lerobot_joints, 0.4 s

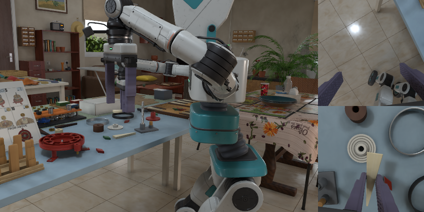R joints 87 56 -80 94 89 -98 10, 486 -321 92, 0 0 -100, 47 -88 0, 21. L joints 144 74 -113 101 -69 116 -117, 360 420 271, 0 0 -100, 56 -83 0, 128. Torso joints 290. Base. Camera 201 1207 427, 6 -98 -20, -100 -6 3
{"right_j1.pos": 87.3, "right_j2.pos": 56.1, "right_j3.pos": -79.7, "right_j4.pos": 94.1, "right_j5.pos": 89.0, "right_j6.pos": -98.0, "right_j7.pos": 10.0, "right_grip.pos": 17, "left_j1.pos": 144.3, "left_j2.pos": 73.8, "left_j3.pos": -113.4, "left_j4.pos": 101.2, "left_j5.pos": -69.3, "left_j6.pos": 115.5, "left_j7.pos": -116.5, "left_grip.pos": 100, "t1.pos": 289.9, "forward.pos": 0.0, "left.pos": 0.0, "turn_left.pos": 0.0}

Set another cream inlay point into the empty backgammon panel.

{"right_j1.pos": 85.3, "right_j2.pos": 69.9, "right_j3.pos": -77.5, "right_j4.pos": 96.4, "right_j5.pos": 89.4, "right_j6.pos": -98.4, "right_j7.pos": 10.3, "right_grip.pos": 10, "left_j1.pos": 144.3, "left_j2.pos": 73.8, "left_j3.pos": -113.4, "left_j4.pos": 101.3, "left_j5.pos": -69.3, "left_j6.pos": 115.5, "left_j7.pos": -116.5, "left_grip.pos": 100, "t1.pos": 289.9, "forward.pos": 0.0, "left.pos": 0.1, "turn_left.pos": 0.0}
